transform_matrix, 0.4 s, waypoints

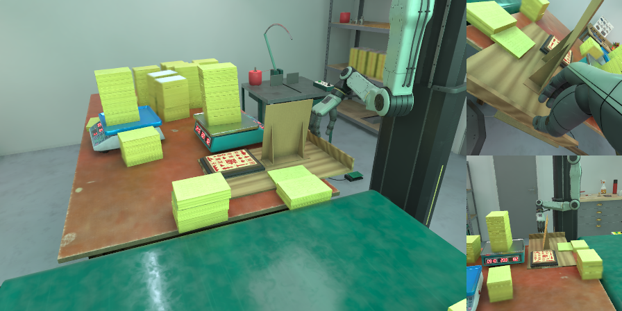R 55 -306 876, 1 -1 -100, 97 -26 1, 30, tips 20 32 149, 28 80 150, 5 81 150, -16 81 145. Base. Camera 1111 614 1439, -48 -76 -44, -83 55 -4
matrix: 0.255 0.967 0.012 0.055 0.967 -0.255 -0.007 -0.306 -0.003 0.014 -1.000 0.876; gripper: 0.030; thumb: 0.020 0.032 0.149; index: 0.028 0.080 0.150; middle: 0.005 0.081 0.150; ring: -0.016 0.081 0.145
base: 0.000 0.000 0.000

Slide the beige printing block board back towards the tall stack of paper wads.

matrix: 0.243 0.970 0.001 0.052 0.970 -0.243 0.002 -0.298 0.002 0.000 -1.000 0.873; thumb: 0.019 0.031 0.149; index: 0.027 0.080 0.150; middle: 0.005 0.080 0.150
